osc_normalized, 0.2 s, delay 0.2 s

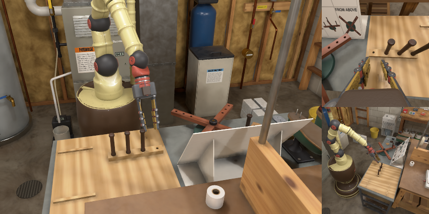R 572 -22 98, 52 -10 -85, -20 -98 -1, 36. Base. Camera 1447 -495 793, -73 44 -52, 51 86 1

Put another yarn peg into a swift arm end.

[0.043, -0.053, -0.028, -0.001, 0.001, -0.013, 0.45, 0.000, 0.000, 0.000]
